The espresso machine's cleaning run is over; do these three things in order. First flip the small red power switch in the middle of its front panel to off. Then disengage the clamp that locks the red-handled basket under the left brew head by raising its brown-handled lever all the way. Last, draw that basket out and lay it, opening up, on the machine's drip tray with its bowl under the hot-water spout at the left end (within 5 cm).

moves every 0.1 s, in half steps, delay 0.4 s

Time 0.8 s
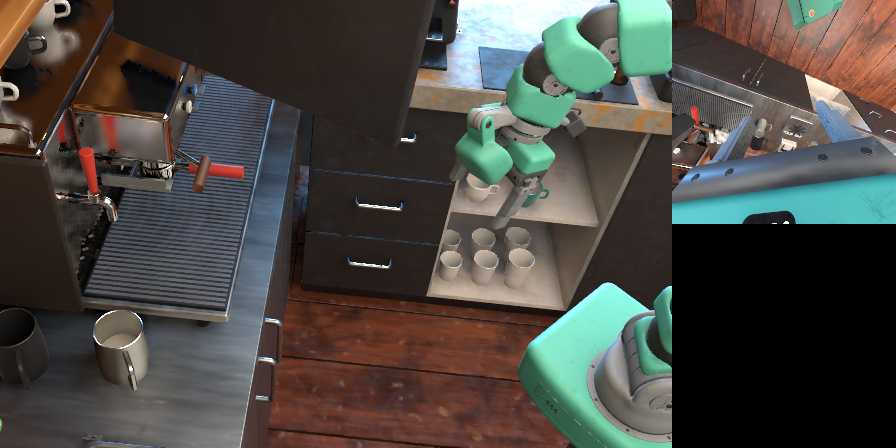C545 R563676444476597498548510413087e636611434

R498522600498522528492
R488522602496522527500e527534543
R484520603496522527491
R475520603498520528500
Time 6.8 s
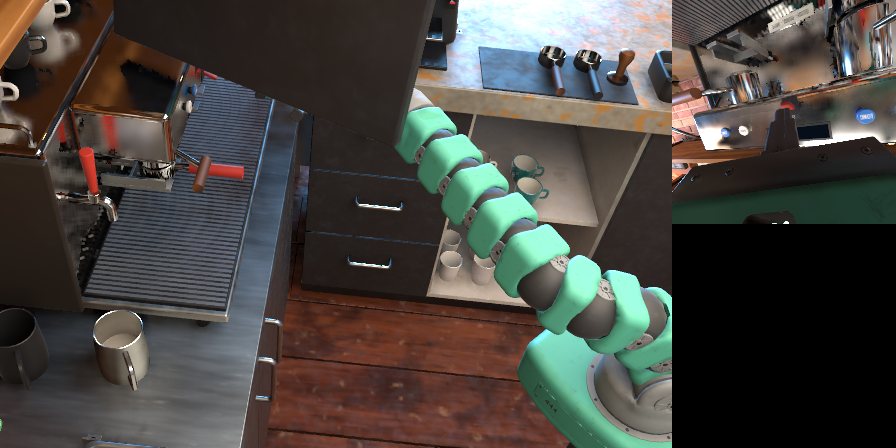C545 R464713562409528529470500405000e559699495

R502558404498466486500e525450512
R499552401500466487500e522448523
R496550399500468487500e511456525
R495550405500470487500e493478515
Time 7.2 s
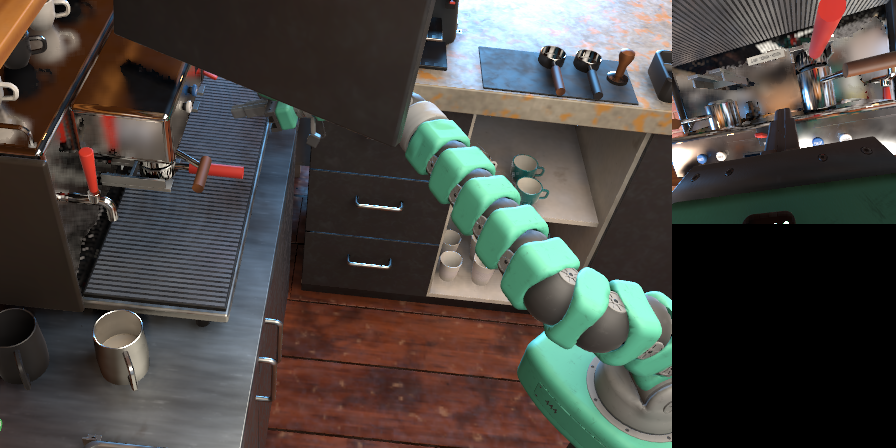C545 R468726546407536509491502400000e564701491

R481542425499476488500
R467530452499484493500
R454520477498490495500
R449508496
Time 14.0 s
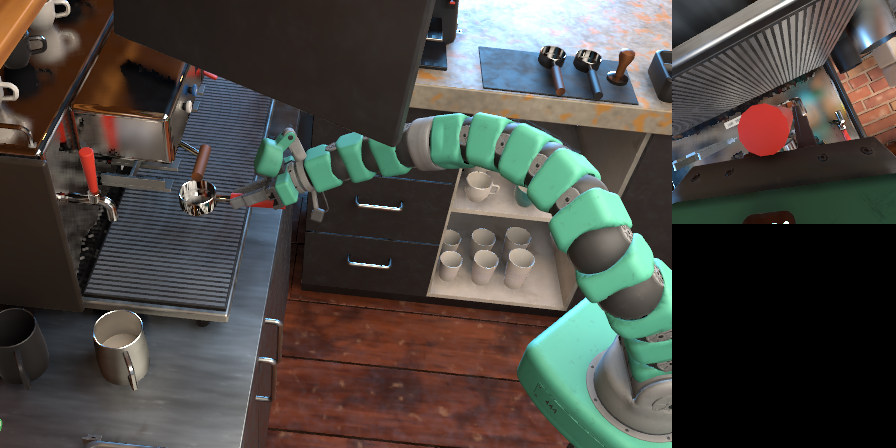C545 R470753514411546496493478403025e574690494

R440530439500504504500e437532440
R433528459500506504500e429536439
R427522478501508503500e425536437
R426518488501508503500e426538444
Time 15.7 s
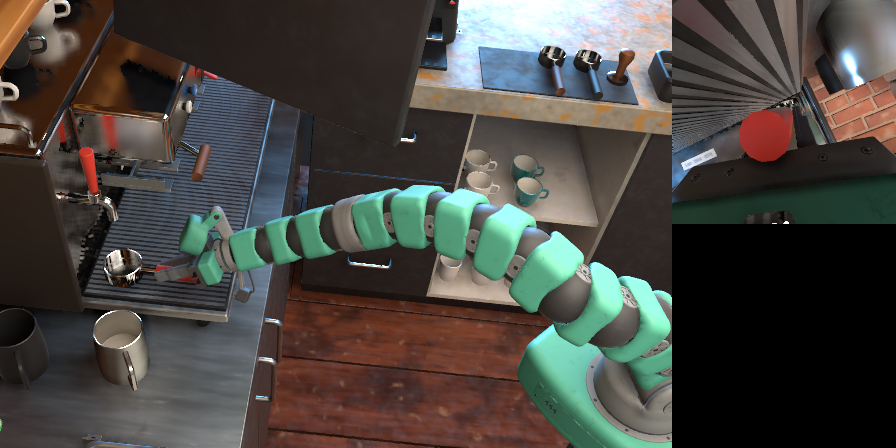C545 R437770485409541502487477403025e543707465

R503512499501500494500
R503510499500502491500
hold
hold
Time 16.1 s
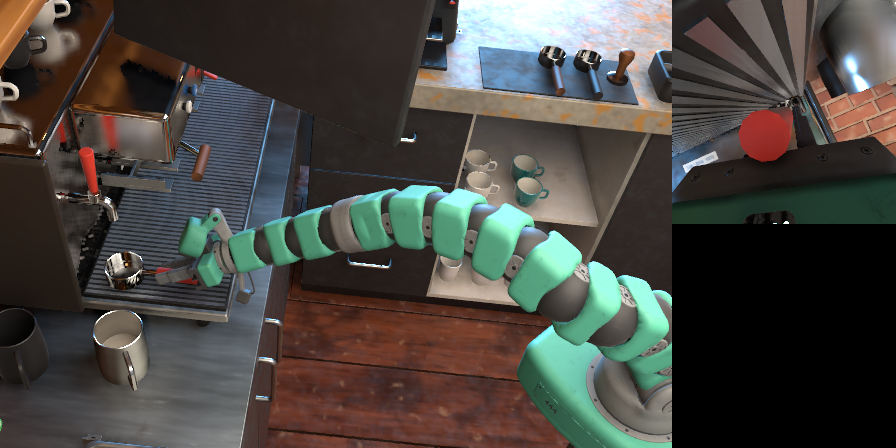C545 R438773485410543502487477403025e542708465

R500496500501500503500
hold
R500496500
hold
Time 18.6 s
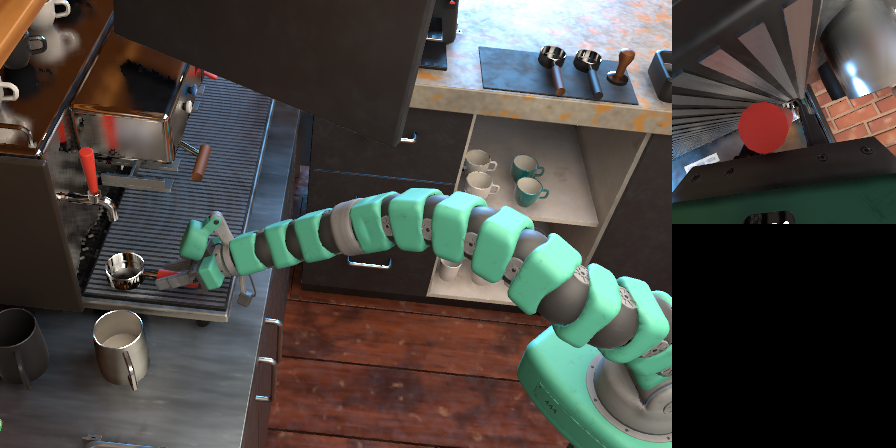C545 R439774484411545502486478403041e542709465

R579462505502484492525
R581462515501482489500
R580462517501482487511
R563472516501484489500
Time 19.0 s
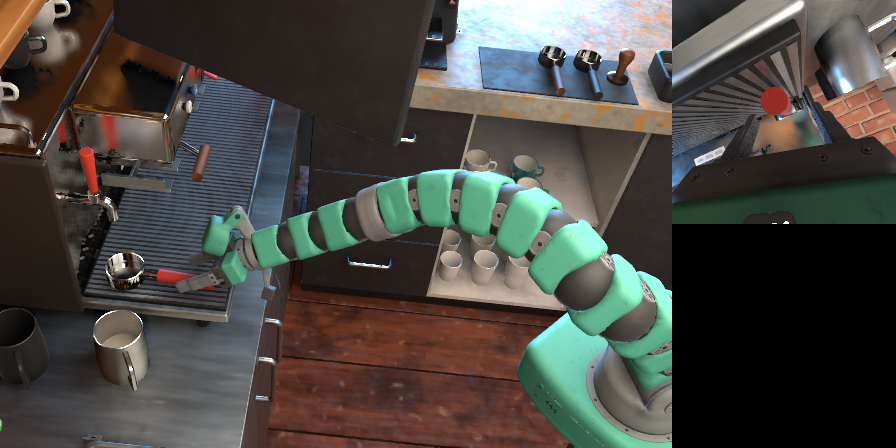C545 R451770484412548501487479403074e552701469

R546482510499488493500
R526494505500492496500
hold
R502502501499498497500
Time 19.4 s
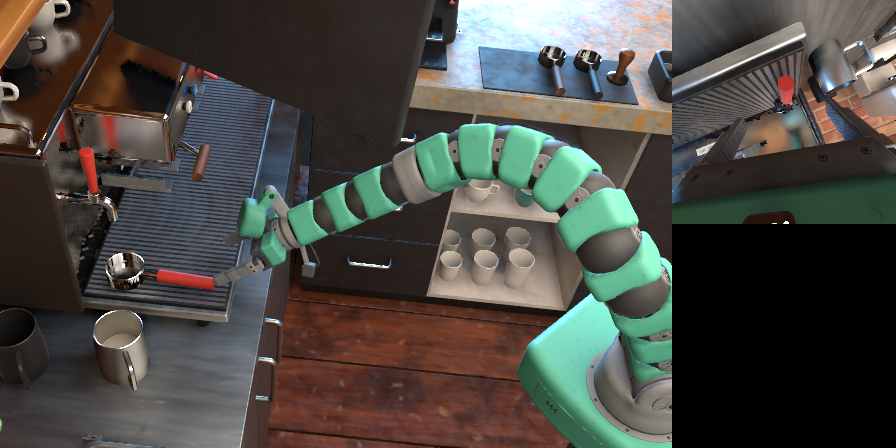C545 R468762487416554493497482402110e567688482

hold
hold
hold
hold
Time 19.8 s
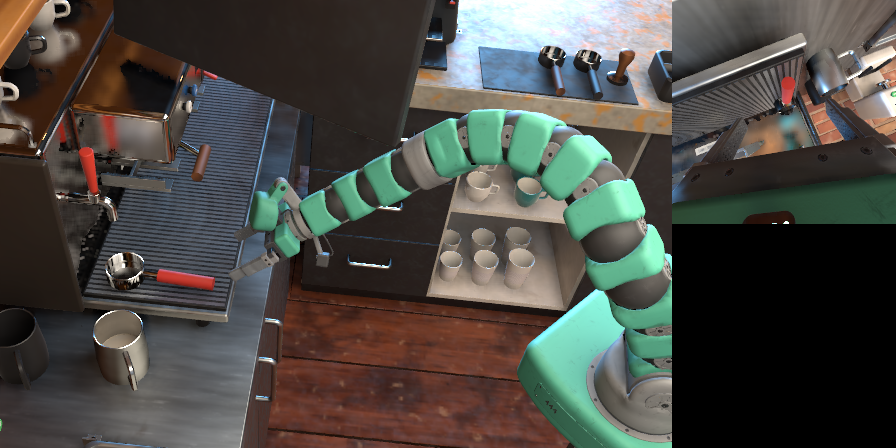C545 R472761488418555489501482402110e570683486

hold
hold
hold
hold
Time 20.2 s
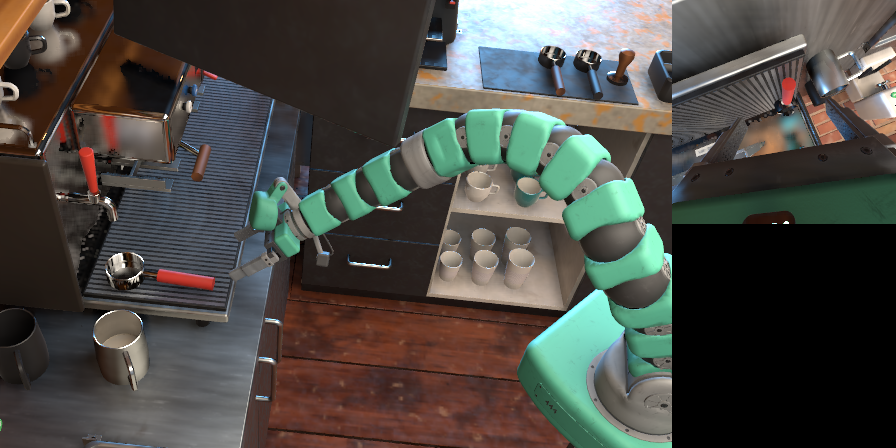C545 R472761488418556489501481402110e569682486

hold
hold
hold
hold
hold
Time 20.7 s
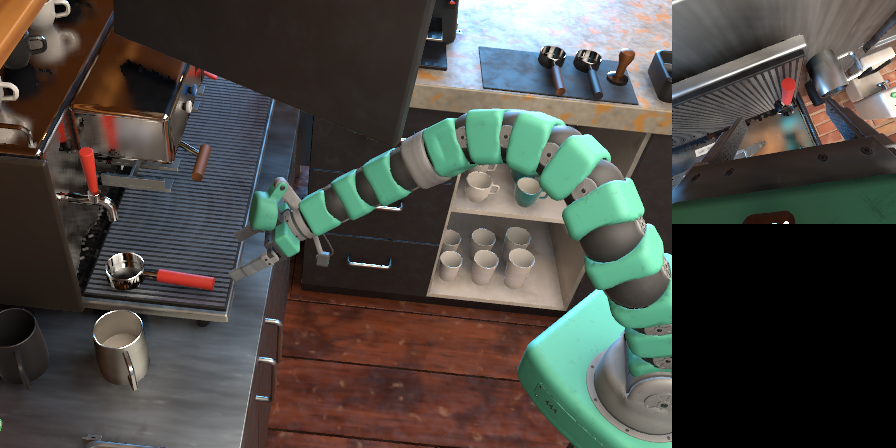C545 R472761488418556489501481402110e569682486

hold
hold
hold
hold
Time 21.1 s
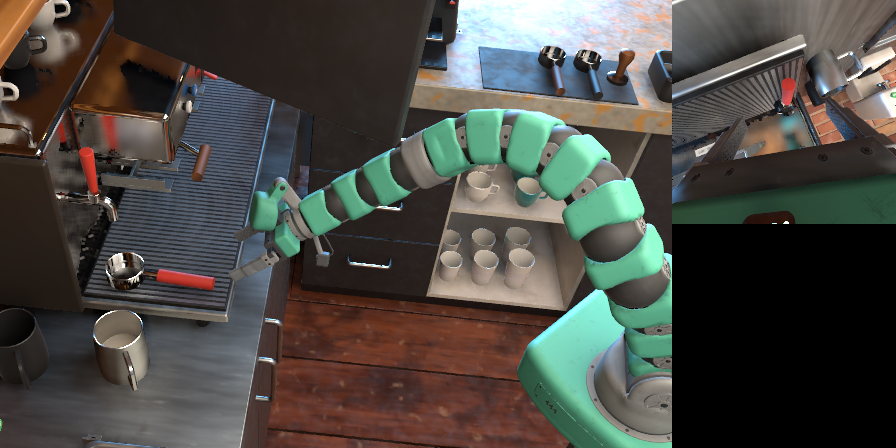C545 R472761488418556489501481402110e569682486

hold
hold
hold
hold
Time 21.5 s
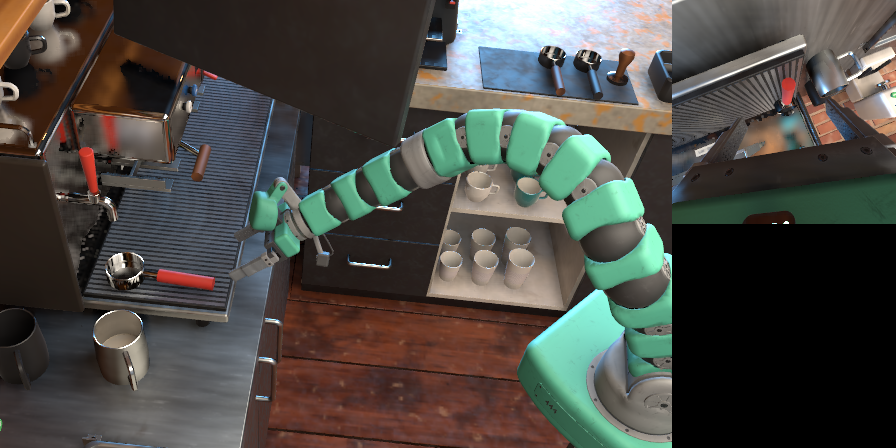C545 R472761488418556489501481402110e569682486

done
